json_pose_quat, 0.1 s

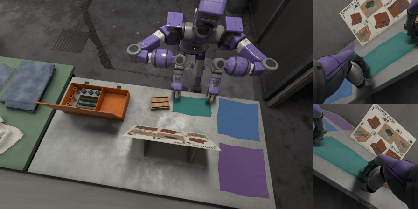R 486 -117 23, 14 0 -99, 99 -1 14, 30, tips 15 24 124, 24 69 125, 7 70 126, -10 40 66. L 487 83 24, 14 0 -99, -99 1 -14, 30, tips 15 -25 124, 24 -69 125, 6 -69 125, -10 -40 66. Base. Camera 1062 -193 955, -46 -5 -89, -12 99 1
{"right": {"position": [0.486, -0.117, 0.023], "rotation": [0.052, 0.709, 0.701, 0.050], "gripper": 0.030, "thumb": [0.015, 0.024, 0.124], "index": [0.024, 0.069, 0.125], "middle": [0.007, 0.070, 0.126], "ring": [-0.010, 0.040, 0.066]}, "left": {"position": [0.487, 0.083, 0.024], "rotation": [0.050, -0.701, 0.710, -0.049], "gripper": 0.030, "thumb": [0.015, -0.025, 0.124], "index": [0.024, -0.069, 0.125], "middle": [0.006, -0.069, 0.125], "ring": [-0.010, -0.040, 0.066]}, "base": [0.000, 0.000, 0.000]}

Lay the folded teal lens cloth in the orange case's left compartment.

{"right": {"position": [0.487, -0.117, 0.025], "rotation": [0.050, 0.709, 0.701, 0.049], "index": [0.024, 0.070, 0.125], "middle": [0.006, 0.071, 0.126], "ring": [-0.010, 0.040, 0.065]}, "left": {"position": [0.488, 0.083, 0.026], "rotation": [0.047, -0.699, 0.712, -0.046], "gripper": 0.032, "thumb": [0.015, -0.022, 0.124], "index": [0.024, -0.072, 0.125], "middle": [0.006, -0.072, 0.125], "ring": [-0.010, -0.040, 0.065]}}
